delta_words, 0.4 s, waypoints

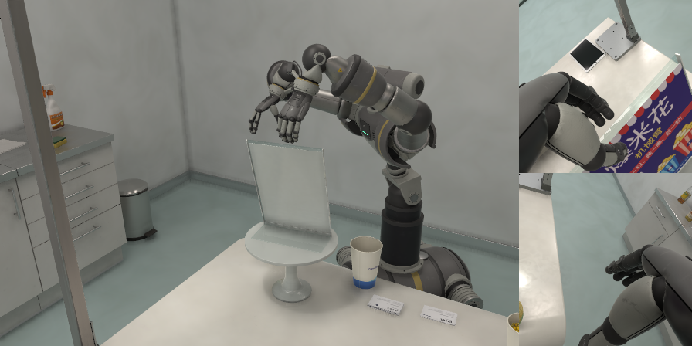R 10 514 1617, 8 99 -14, -95 3 -30, 81, tips 13 -10 103, 18 89 104, 3 90 105, -11 90 102, -24 88 86. L 66 410 1244, 2 96 29, 65 -23 73, 28, tips 13 -19 104, 17 -60 105, 4 -60 105, -10 -60 102, -23 -62 92. Camera 930, -1 38 92, 100 4 0

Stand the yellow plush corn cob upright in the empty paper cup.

R right 7 down 83 near 49 tipnear 13 ccw 9 tipright 6 L right 90 up 19 away 17 tipnear 3 tipleft 2 open 1t500500500i500500500m500500500r500501500l500500500
